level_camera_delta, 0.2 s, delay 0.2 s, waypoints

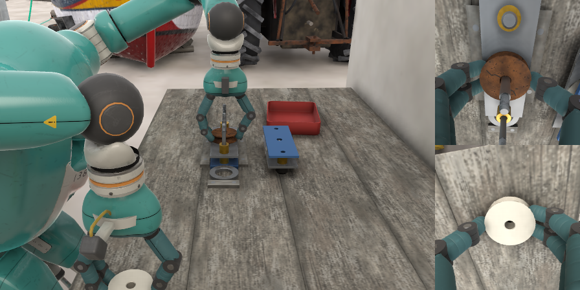R -113 366 379, 0 100 0, -99 0 12, 45, tips 0 -31 145, 12 31 146, -12 31 146. L 11 337 796, -1 100 -1, 100 1 -2, 43, tips 0 30 145, 12 -31 146, -12 -30 146. Base. Camera 385, -1 42 91, 100 2 0

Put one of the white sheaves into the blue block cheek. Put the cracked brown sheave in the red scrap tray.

R500465500500499500486t500513497i500490498m500489498 L500474500500500500486t500488497i500510498m500510498 B499500500
